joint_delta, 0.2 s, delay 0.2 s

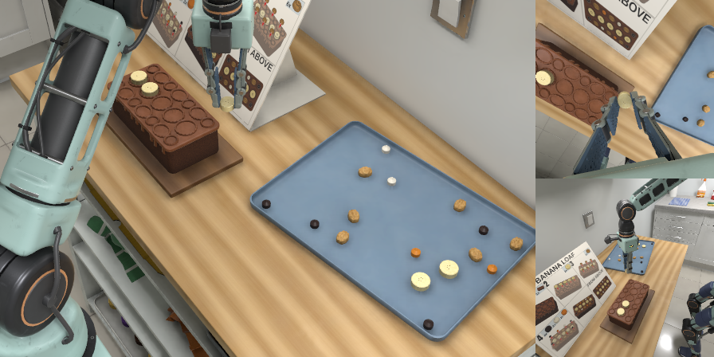R joints -21 39 15 82 -11 60 -12, 520 290 148, 0 0 -100, 77 -64 0, 25. Torso joints 402. Base. Camera -61 -625 1066, 41 56 -72, 81 -59 0

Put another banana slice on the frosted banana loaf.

R410517509481494503580499 B500500500
